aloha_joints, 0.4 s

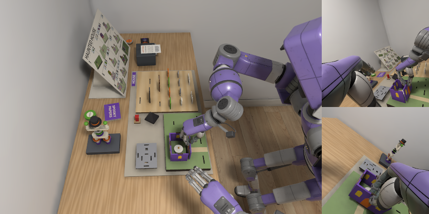R joints 131 21 -87 110 58 -89 85, 531 29 101, 6 0 -100, 100 6 6, 0, tips 16 39 124, 24 53 125, 7 53 125, -10 43 56. L joints 113 83 -59 105 134 -53 -19, 498 248 230, 12 -57 -82, -70 53 -47, 96, tips 15 12 123, 21 -106 124, 4 -106 125, -13 -107 122. Torso joints 315. Base. Camera 629 485 887, 2 -62 -78, -100 -4 0
[1.972, 1.443, -1.025, 1.828, 2.340, -0.928, -0.340, 1.00, 0.015, 0.012, 0.123, 0.021, -0.106, 0.124, 0.004, -0.106, 0.125, -0.013, -0.107, 0.122, 2.292, 0.375, -1.523, 1.923, 1.018, -1.557, 1.478, 0.00, 0.016, 0.039, 0.124, 0.024, 0.053, 0.125, 0.007, 0.053, 0.125, -0.010, 0.043, 0.056, 0.315, 0.000, 0.000, 0.000]

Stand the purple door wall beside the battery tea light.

[1.978, 1.441, -1.021, 1.826, 2.338, -0.934, -0.333, 1.00, 0.015, 0.012, 0.123, 0.021, -0.106, 0.124, 0.004, -0.106, 0.125, -0.013, -0.107, 0.122, 2.296, 0.400, -1.537, 1.912, 1.024, -1.485, 1.439, 0.00, 0.017, 0.052, 0.119, 0.023, 0.048, 0.123, 0.006, 0.047, 0.122, -0.010, 0.043, 0.056, 0.313, 0.000, 0.000, 0.000]
